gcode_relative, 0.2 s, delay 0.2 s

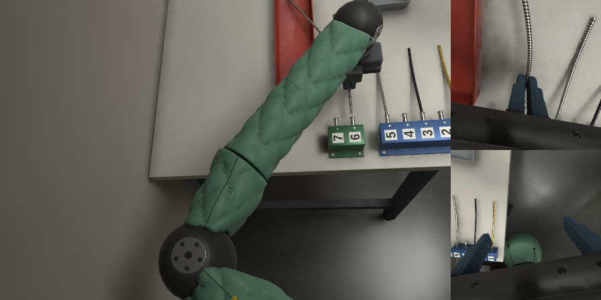R 851 -253 1079, 0 0 -100, 0 -100 0, 110. L 849 103 860, 1 0 -100, -37 -93 0, 5. Camera 443 361 1672, 42 8 -91, -33 -92 -23

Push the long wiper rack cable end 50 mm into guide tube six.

T1 G91 G1 X0.0 Y-0.1 Z0.0
T2 G91 G1 X-7.2 Y2.1 Z-0.4 A0.0 B0.0 C0.0 S0.0
